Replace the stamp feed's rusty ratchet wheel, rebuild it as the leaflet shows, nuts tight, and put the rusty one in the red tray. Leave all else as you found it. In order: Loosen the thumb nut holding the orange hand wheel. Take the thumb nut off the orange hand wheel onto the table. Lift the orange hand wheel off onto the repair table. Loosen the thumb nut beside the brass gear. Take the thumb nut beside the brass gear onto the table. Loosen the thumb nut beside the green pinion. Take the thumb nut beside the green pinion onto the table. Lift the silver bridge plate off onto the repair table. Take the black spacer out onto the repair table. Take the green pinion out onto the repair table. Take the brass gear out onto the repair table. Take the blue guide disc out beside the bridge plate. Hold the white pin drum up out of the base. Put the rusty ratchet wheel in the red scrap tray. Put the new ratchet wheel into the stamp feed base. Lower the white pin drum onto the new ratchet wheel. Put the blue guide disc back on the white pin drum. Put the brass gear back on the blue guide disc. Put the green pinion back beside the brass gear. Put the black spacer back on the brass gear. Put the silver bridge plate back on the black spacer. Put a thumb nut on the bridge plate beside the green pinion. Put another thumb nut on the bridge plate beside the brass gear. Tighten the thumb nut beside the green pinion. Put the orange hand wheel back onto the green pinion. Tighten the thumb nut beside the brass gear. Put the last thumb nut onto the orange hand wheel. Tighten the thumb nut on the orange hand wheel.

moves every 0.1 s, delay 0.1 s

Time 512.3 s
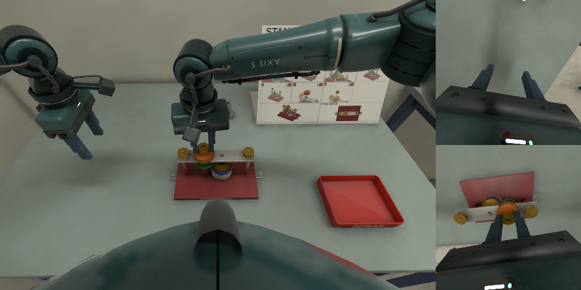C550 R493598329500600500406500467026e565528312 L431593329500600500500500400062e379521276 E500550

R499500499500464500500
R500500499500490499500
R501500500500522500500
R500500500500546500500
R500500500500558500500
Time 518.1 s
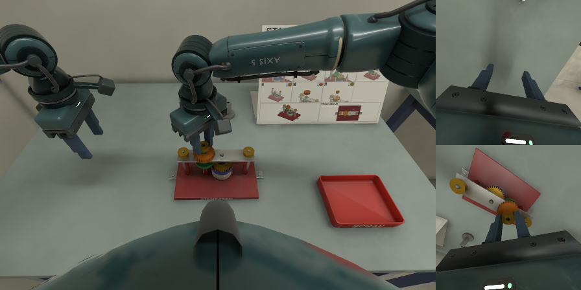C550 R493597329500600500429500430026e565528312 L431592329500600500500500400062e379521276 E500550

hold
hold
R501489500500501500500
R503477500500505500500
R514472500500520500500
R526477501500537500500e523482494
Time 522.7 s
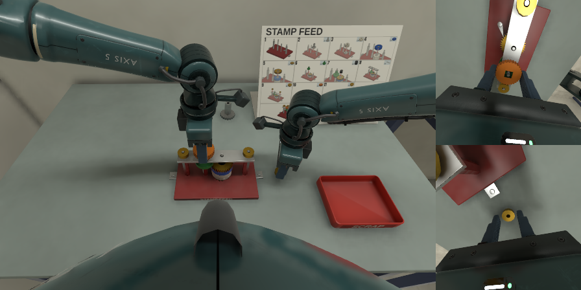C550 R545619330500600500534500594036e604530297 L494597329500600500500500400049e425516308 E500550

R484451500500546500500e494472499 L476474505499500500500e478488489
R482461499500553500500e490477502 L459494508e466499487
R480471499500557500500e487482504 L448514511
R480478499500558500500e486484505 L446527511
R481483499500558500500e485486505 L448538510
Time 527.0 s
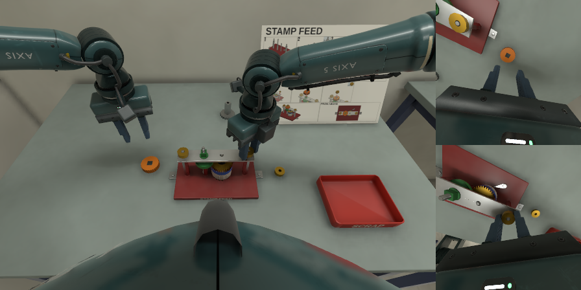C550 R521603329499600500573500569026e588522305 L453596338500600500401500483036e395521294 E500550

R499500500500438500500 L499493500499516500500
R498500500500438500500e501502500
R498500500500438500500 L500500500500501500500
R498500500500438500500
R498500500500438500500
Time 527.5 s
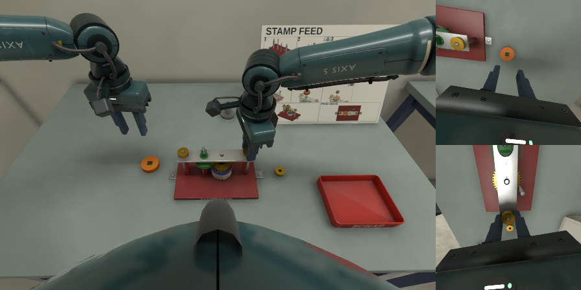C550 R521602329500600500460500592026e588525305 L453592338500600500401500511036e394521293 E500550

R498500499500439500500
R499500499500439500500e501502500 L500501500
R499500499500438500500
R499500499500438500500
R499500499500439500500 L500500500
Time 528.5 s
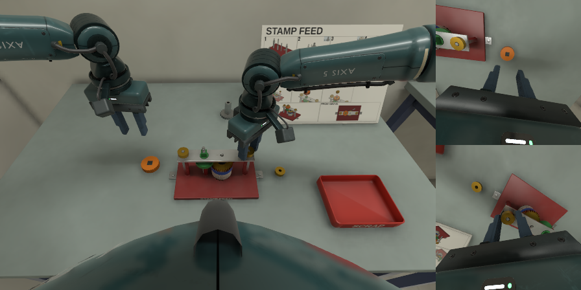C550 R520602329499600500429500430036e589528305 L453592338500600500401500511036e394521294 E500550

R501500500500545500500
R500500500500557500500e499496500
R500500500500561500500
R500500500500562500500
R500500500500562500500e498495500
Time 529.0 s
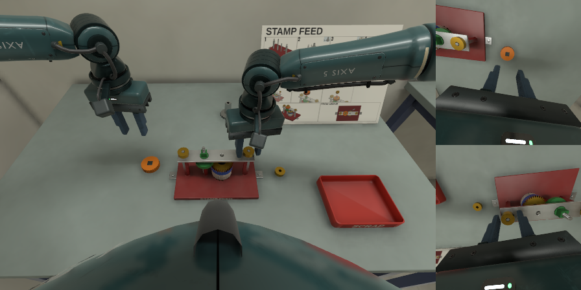C550 R520602329499600500400499498036e589527305 L453592338500600500401500511036e394521294 E500550

R500500501500562500500
R500500500500561500500
R500500500500561501500e498496500
R500500500501562501500
R500500500500562500500
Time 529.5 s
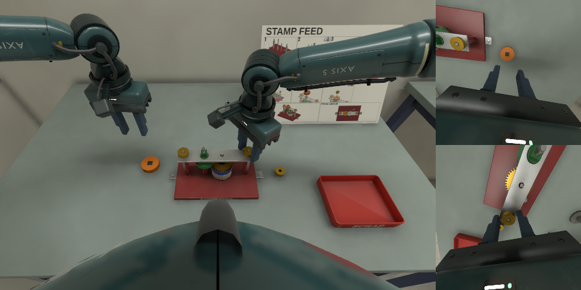C550 R521603329499600500454500589036e588525305 L453592338500600500401500511036e394521294 E500550

R500500500500562500500
R500500500500561500500e497494500
R500500500500561500500
R500500500500562500500
R500500500500562500500e499493499
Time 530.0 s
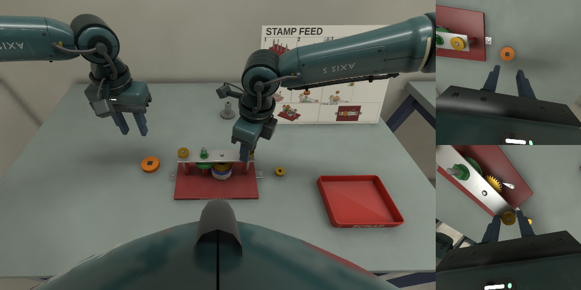C550 R521603329500600500569500573036e587522305 L453592338500600500401500511036e394521294 E500550

R500500500500562500500
R500500500500561500500
R500500500500562500500e497492499
R500499500501562500500
R500499500501561500500
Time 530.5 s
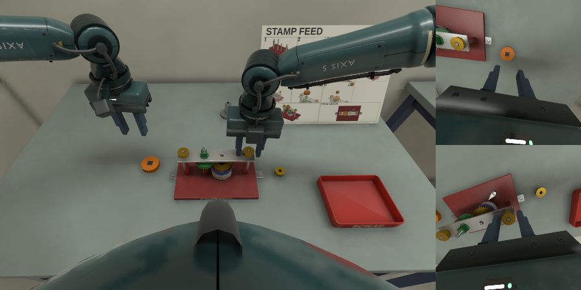C550 R520602329499600500595501470036e585518305 L453592338500600500401500511036e394521294 E500550

R500500500500555500480
R500501500500535500500
R500500500500514500500
hold
hold
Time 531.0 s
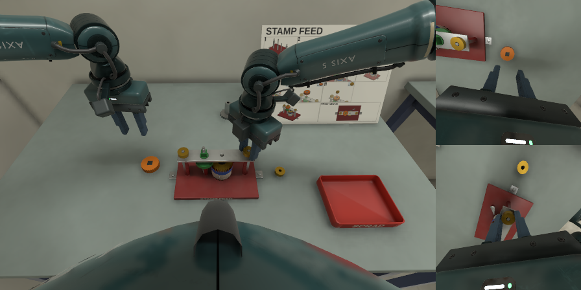C550 R521602329500600500558500418026e585517305 L453592338500600500401500511036e394521294 E500550

hold
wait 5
R499499500500477500500
R499499500500452500500e503503500
R499499500500441500500
R499499500500439500500
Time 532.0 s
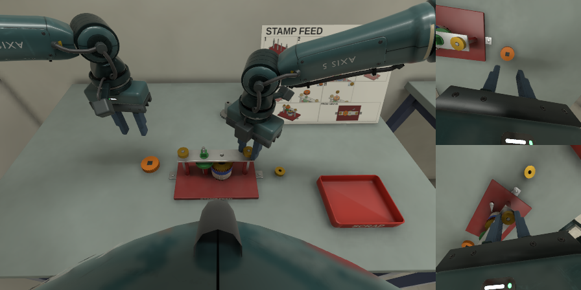C550 R520602329500600500587500451026e586518305 L453592338500600500401500511036e394521294 E500550

R499499500500438500500
R499499500500438500500
R499499500500438499500e500504501
R499499500500438499500
R498499500500438499500
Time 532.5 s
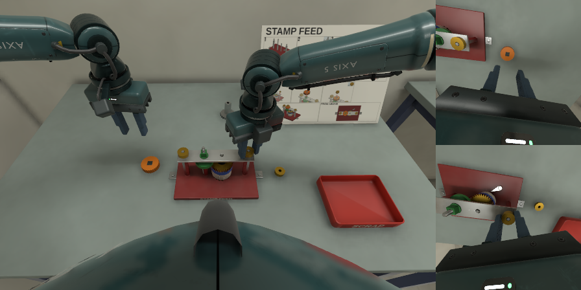C550 R521603329499600500582500557026e587522305 L453592338500600500401500511036e394521294 E500550

R498499500500439500500
R498499500500438500500
R498499500500438500500e501502500
R498499500500438500500
R498499500500438500500
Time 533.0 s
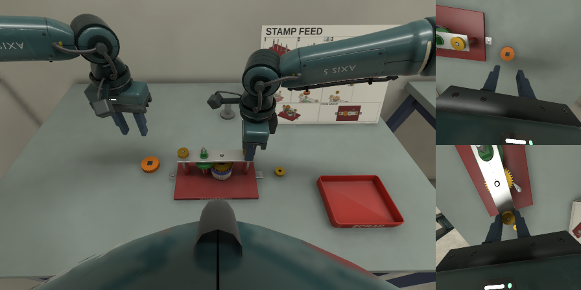C550 R521602329500600500486500599026e588524305 L453592338500600500401500511036e394521294 E500550

R498499499500438500500
R498499499500438500500
R498499499500438500500e500500500
R498499499500438500500
R498499499500438499500
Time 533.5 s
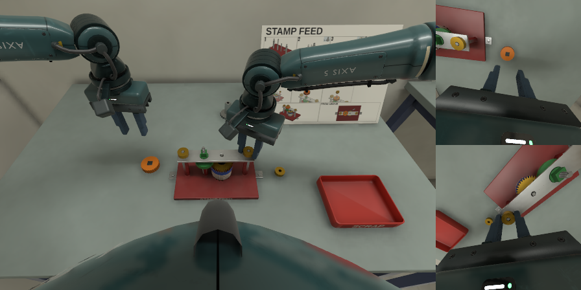C550 R521602329499600500405499531026e589526305 L453592338500600500401500511036e394521294 E500550

R498499499500438499500
R499499499500439500500
R499499499500443500510
R499499499500464499500
R499500499500491499500
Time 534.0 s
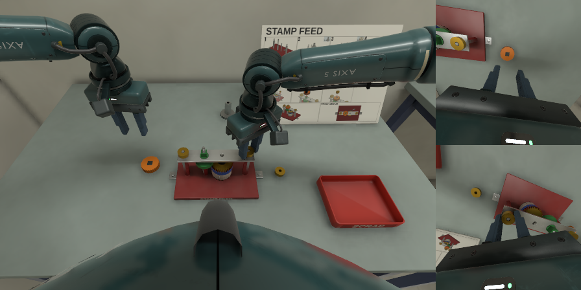C550 R520602329499600500426500433034e590528305 L453592338500600500401500511036e394521294 E500550

R500500500500522500500e499496500
R501500500500545501500
R500500500500558501500
R500501500500561500500e499496500
R500500500500562500500
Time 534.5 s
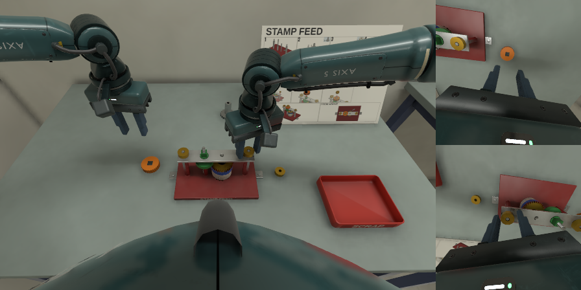C550 R520602329499600500401499487036e589527305 L453592338500600500401500511036e394521294 E500550

R500500500500562500500
R500500500500562501500e498496500
R500500500500562501500
R500499500500562500500
R500500500500561500500e498495500
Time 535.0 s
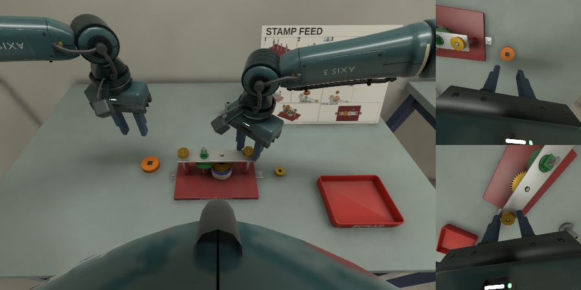C550 R520602329499600500445499584036e588525305 L453592338500600500401500511036e394521294 E500550

R500500500500561500500
R500500500500562501500
R500500500500562501500e499493499
R500500500500561500500
R500500500500561500500
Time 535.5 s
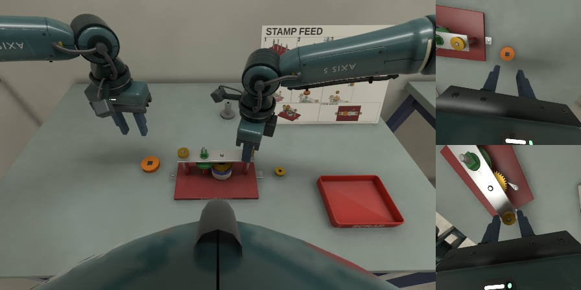C550 R520602329499600500551500586036e587522305 L453592338500600500401500511036e394521294 E500550

R500500500500562500500
R500500500500562500500e498492499
R500500500500562500500
R500500500500562500500
R500500500500561500500
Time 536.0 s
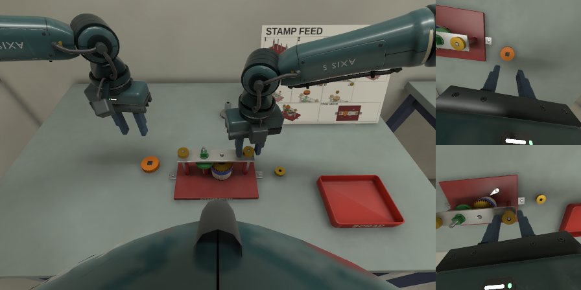C550 R520602329500600500600500491036e586519305 L453592338500600500401500511036e394521294 E500550

R500500500500560500500e497491499
R500500500500556500480
R500499500500536500500
R500500500500514500500
hold
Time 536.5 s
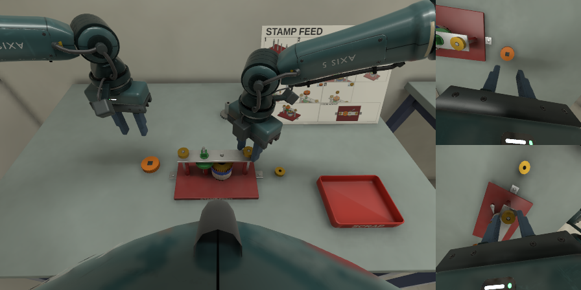C550 R520602329499600500560500420036e585517305 L453592338500600500401500511036e394521294 E500550

hold
hold
hold
hold
hold
R500500500500476500500
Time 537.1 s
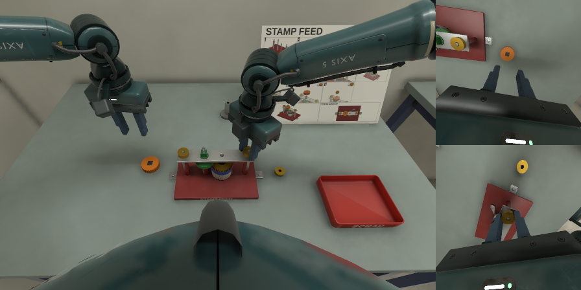C550 R520602329500600500558500418026e585516305 L453592338500600500401500511036e394521294 E500550

R500500500500452500500
R500500501500441500500
R500500501500439500500
R499500501500438500500e503504500
R499500501500438500500
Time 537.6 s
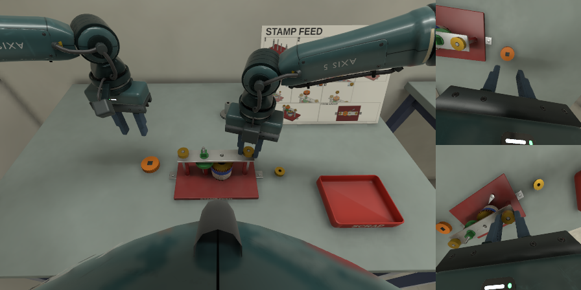C550 R521602329499600500600501493026e587520305 L453592338500600500401500511036e394521294 E500550

R499500501500438500500
R498500501500438500500
R498500501500439500500
R498500501500438500500e499503501
R498500500500438500500
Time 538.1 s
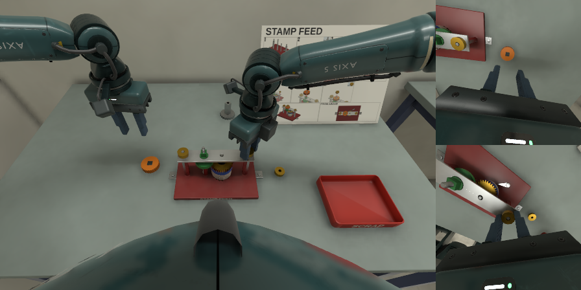C550 R521602329500600500560500580026e588523305 L453592338500600500401500511036e394521294 E500550

R497500500500438500500
R497500500500438500500
R497500500500437500500
R497500499500437500500e501502500
R497500499500438500500
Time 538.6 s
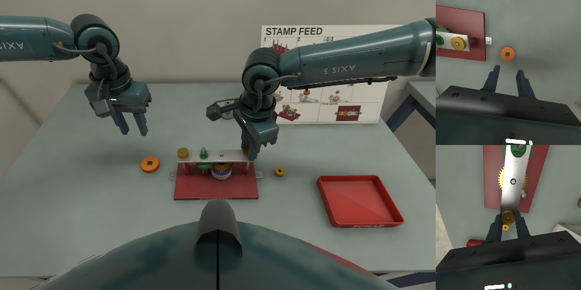C550 R521602329500600500444500583026e589525305 L453592338500600500401500511036e394521294 E500550

R497500499499438500500
R498500498499438500500
R498500498499438500500
R498500498499439500500e501502500
R498500498499439500500
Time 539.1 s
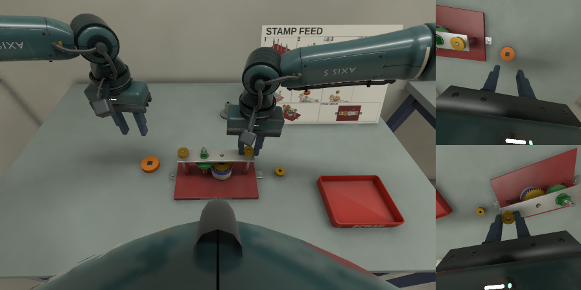C550 R521602329499600501401500487026e590527305 L453592338500600500401500511036e394521293 E500550

R499500498500443499510
R499500498500464500500
R499500499499490500500
R500500500499522500500e499496500
R500500500500546500500
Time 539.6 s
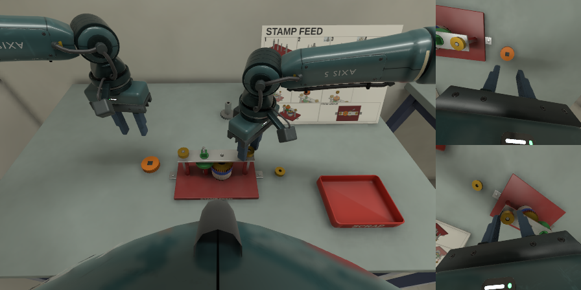C550 R520602329499600500426499433036e590528305 L453592338500600500401500511036e394521294 E500550

R500500500500558500500
R500500499500560500500
R500500500500561500500e498495500
R500500500500562500500
R500500500500562500500
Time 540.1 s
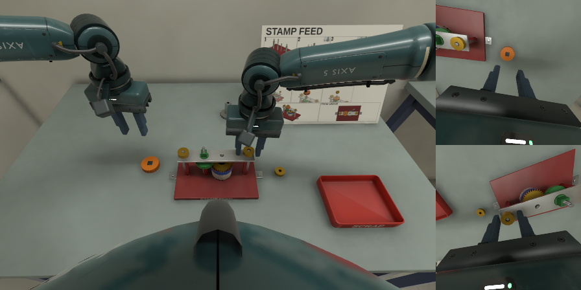C550 R520602329500600500405499531036e589526305 L453592338500600500401500511036e394521294 E500550

R501500500500562500500e498495500
R501500500500562501500
R500500500500562501500
R500500500500561500500e498495500
R500500500500561500500
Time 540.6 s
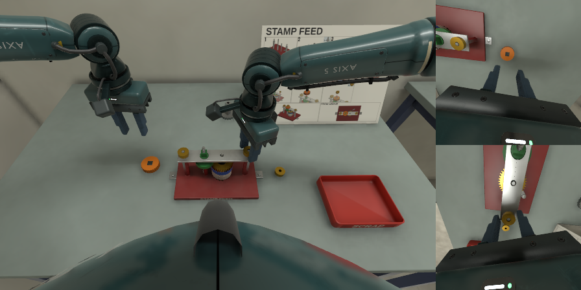C550 R520602329499600500487500599036e588524305 L453592338500600500401500511036e394521294 E500550

R500500500500562500500
R500500500500562500500e497495500
R499500500500561500500
R500500500500561500500
R500500500500562500500e499493499
